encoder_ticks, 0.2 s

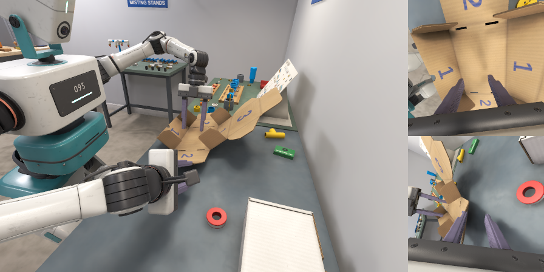R joints 92 62 -95 95 -43 51 -166, 527 -152 882, 20 80 -57, 11 -59 -80, 46. L joints 118 36 -115 89 -54 72 -51, 494 125 882, -3 -29 -96, 100 -10 0, 63. Torso joints 219. Base. Camera 612 -553 1255, -9 85 -52, 99 12 3
3091,2752,970,3128,1560,2624,155,46,3387,2455,742,3064,1432,2868,1465,63,219,0,0,2048

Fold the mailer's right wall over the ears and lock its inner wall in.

3095,2732,957,3159,1567,2558,149,46,3390,2455,744,3062,1434,2873,1465,63,215,0,0,2048
